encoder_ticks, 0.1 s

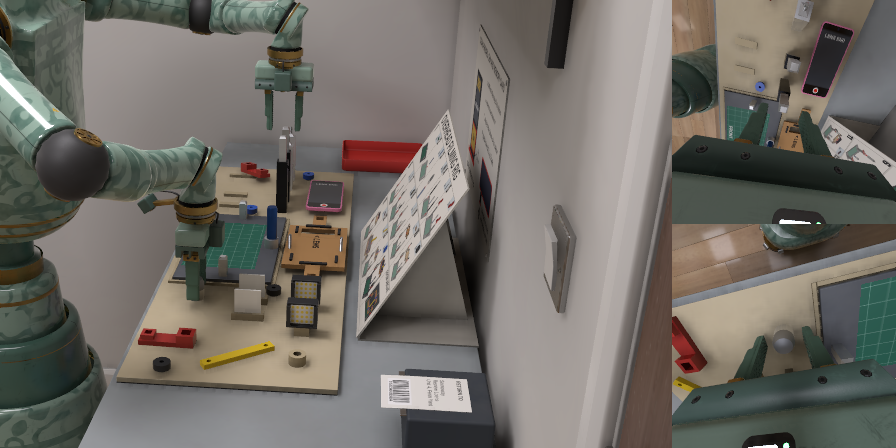R joints 70 43 -96 110 91 -91 98, 390 -180 33, -1 -1 -100, 0 100 -1, 50. L joints 78 42 -71 98 120 -122 5, 494 219 197, 0 0 -100, 100 0 0, 44. Torso joints 357. Base. Camera 656 -1549 741, -3 92 -39, 100 5 4
2850,2534,957,3301,3083,1015,3168,50,2934,2525,1245,3165,3412,655,2109,44,357,0,0,2048

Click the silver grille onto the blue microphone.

2843,2532,957,3295,3073,1022,3163,50,2934,2525,1245,3165,3412,655,2109,44,357,0,0,2048
